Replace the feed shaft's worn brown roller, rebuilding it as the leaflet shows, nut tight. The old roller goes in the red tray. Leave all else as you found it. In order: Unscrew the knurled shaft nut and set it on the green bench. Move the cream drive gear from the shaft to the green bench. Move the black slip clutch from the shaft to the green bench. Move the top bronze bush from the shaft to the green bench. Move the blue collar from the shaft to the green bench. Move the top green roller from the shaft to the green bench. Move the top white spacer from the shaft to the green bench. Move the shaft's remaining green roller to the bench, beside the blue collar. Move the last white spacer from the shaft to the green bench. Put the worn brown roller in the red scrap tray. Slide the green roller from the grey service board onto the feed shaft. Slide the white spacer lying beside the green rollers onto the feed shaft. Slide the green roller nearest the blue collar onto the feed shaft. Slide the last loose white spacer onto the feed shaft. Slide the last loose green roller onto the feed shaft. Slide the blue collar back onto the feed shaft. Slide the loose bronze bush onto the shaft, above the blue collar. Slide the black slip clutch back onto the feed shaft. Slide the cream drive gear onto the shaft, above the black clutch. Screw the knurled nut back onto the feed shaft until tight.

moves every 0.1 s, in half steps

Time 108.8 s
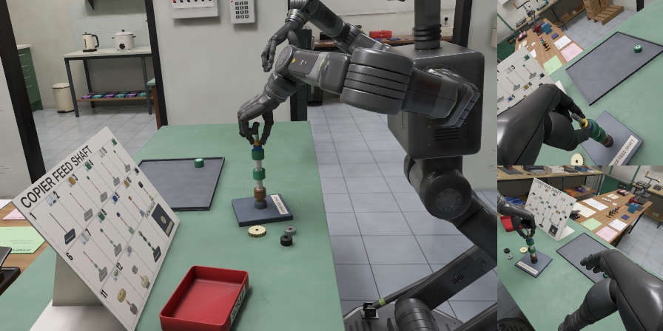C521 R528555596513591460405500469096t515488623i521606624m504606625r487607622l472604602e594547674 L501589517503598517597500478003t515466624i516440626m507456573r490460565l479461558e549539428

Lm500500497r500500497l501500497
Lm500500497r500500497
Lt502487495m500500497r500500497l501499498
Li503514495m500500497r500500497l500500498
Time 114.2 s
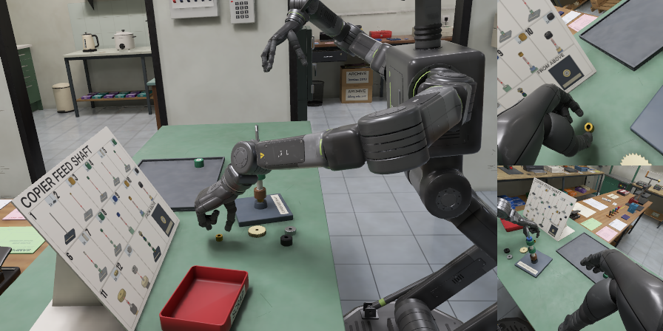C521 R528555596513591460405500469096t515488623i521606624m504606625r487607622l472604602e594547674 L475629484504598517597500478017t515476624i515430625m506457574r490460566l479461560e554561419

L528410526
L543414543
L555420553
L558422558
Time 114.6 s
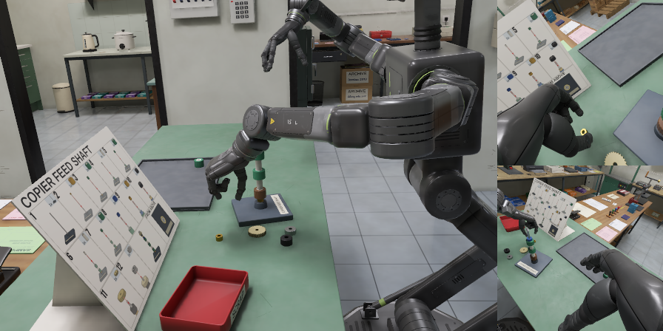C521 R528555596513591460405500469096t515488623i521606624m504606625r487607622l472604602e594547674 L483611492503598517597501478019t515477624i515430625m506457574r490460566l479461560e556555418

L558424558
L558426558e496464509
L557428556
L551432551
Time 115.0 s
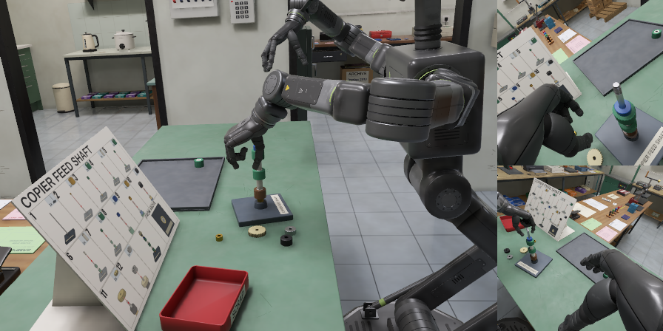C521 R528555596513591460405500469096t515488623i521606624m504606625r487607622l472604602e594547674 L493599502503598517597501478019t515477624i515430625m506457574r490460566l479461560e555549419

L542448538
L528464526
L514482513
hold
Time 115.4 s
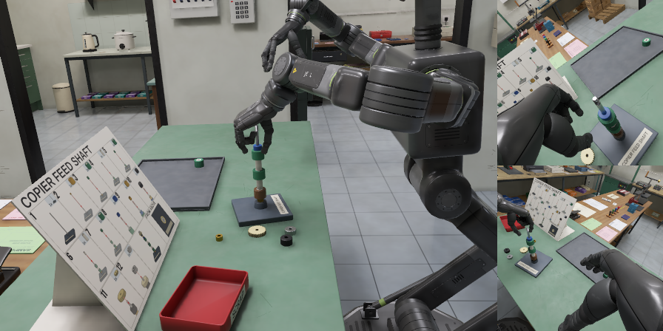C521 R528555596513591460405500469096t515488623i521606624m504606625r487607622l472604602e594547674 L499591508503599517597500478019t515477624i515430625m506457574r490460566l479461560e554545421

L502498500
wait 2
L504500513
L507500528
L511500541
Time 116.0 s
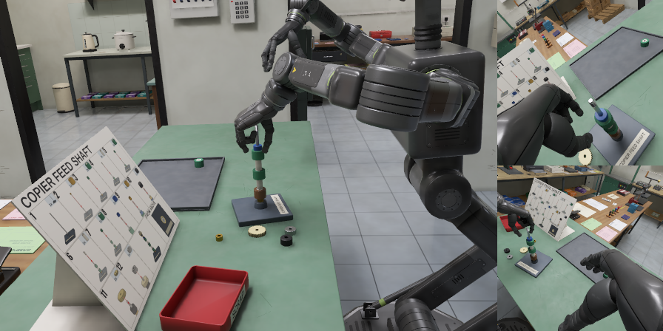C521 R528555596513591460405500469096t515488623i521606624m504606625r487607622l472604602e594547674 L499591510504598517597500477019t515477624i515430625m506457574r490460566l479461560e552544423

L512500545
L509500536
L506500523e487486516
Le494492509
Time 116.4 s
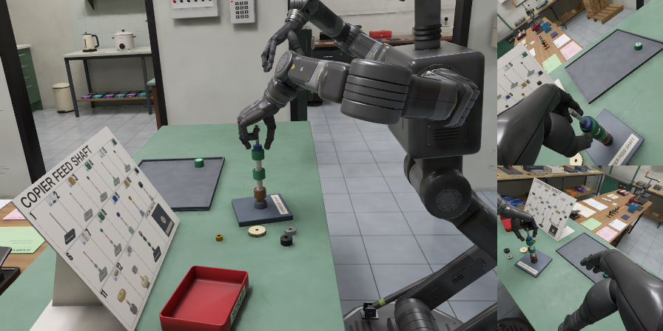C521 R528555596513591460405500469096t515488623i521606624m504606625r487607622l472604602e594547674 L501592517504598517597500477019t515477624i515430625m506457574r490460566l479461560e548543427

L502498502
hold
Lt500497500i500503500
Lt500492500i500508500
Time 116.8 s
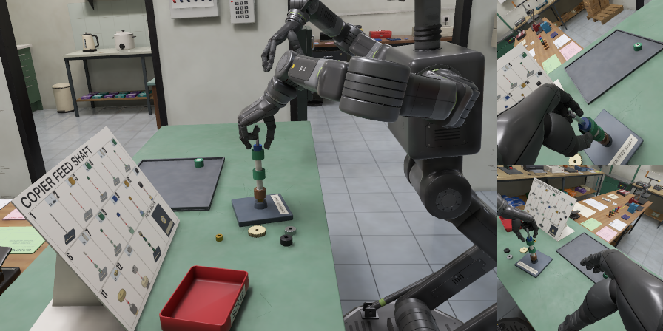C521 R528555596513591460405500469096t515488623i521606624m504606625r487607622l472604602e594547674 L501592518504598517597500477017t515476624i515431625m506457574r490460566l479461560e548542428

Lt500498500i500502500
Lt501493499i501506499m500500499r500500498l500499499
Lt500497500i500504500m500500501r500500499l500499500
Lm500500501
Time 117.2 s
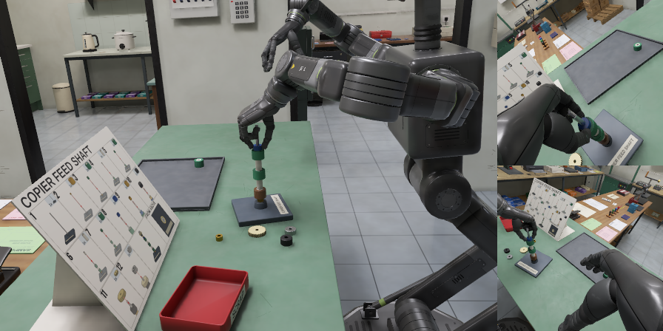C521 R528555596513591460405500469096t515488623i521606624m504606625r487607622l472604602e594547674 L501592518504598517597500477008t515470624i516437626m506457574r490460565l479460559e548542428

Lt500501500i499500500r500500501
Lt501495499i501505498m500500498r500500499l500500499
Lt501489497i502510496m500500497r500500497l500500497
Lt501487496i502512496m500500497
